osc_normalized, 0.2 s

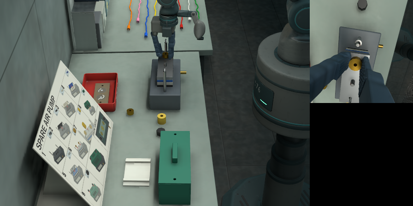R 451 -205 134, -1 -1 -100, -89 46 0, 23. Camera 965 1348 1146, -22 -77 -60, -95 30 -2

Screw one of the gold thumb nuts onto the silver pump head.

[0.021, 0.022, -0.001, 0.000, -0.003, -0.708, 1.00]
